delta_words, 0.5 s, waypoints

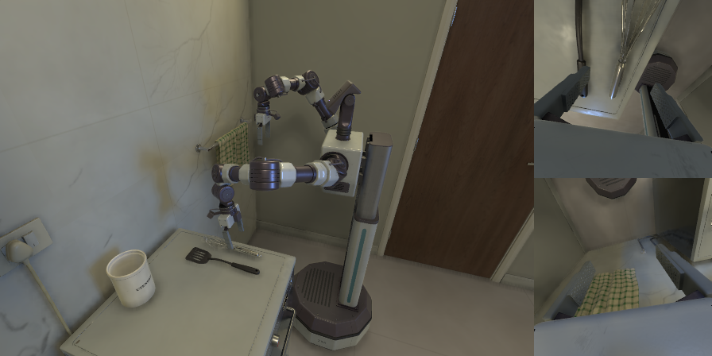R -19 446 1243, 0 100 0, -33 0 -94, 104. L -142 744 830, 16 98 -6, 31 0 95, 104. Camera 1683, 0 48 88, 100 1 0

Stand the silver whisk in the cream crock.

R left 1 down 1 L right 3 down 39 near 5 cw 1 close 50
